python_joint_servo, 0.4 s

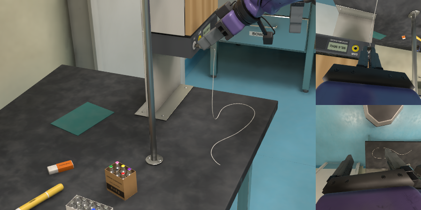R joints 154 72 72 135 6 -136 117, 273 -234 261, 0 0 -100, 0 100 0, 94. L joints 152 0 61 103 -66 -60 106, 491 -99 246, 73 -14 -67, 19 98 0, 11. Torso joints 539. Camera 315 1104 764, 22 -84 -50, -97 -23 -4
right.servo_j([2.688, 1.264, 1.260, 2.359, 0.101, -2.372, 2.051])
right.gripper.move(0.094)
left.servo_j([2.646, 0.004, 1.067, 1.800, -1.155, -1.044, 1.851])
left.gripper.move(0.011)
torso.move(0.539)

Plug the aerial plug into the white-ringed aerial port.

right.servo_j([2.686, 1.263, 1.260, 2.357, 0.099, -2.371, 2.049])
left.servo_j([2.630, -0.009, 1.057, 1.766, -1.151, -1.045, 1.837])
left.gripper.move(0.000)
